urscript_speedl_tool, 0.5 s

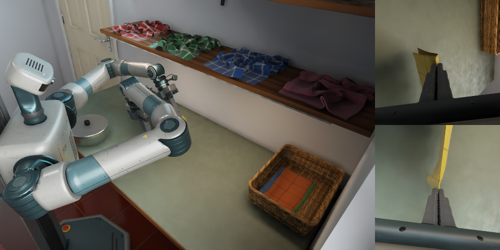R -150 716 920, 22 97 8, 73 -11 -67, 2. L -16 720 1071, 48 77 -43, 57 -64 -52, 2. Base. Camera 1647, 2 58 81, 100 -4 0

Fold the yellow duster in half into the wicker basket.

speedl(in_tool([0.103, 0.018, 0.021, -0.05, 0.02, 0.00]), a=5) # right
rq_move(255) # right
speedl(in_tool([0.106, 0.016, 0.006, -0.05, 0.01, 0.01]), a=5) # left
rq_move(255) # left
set_base([0.000, 0.000, 0.000])
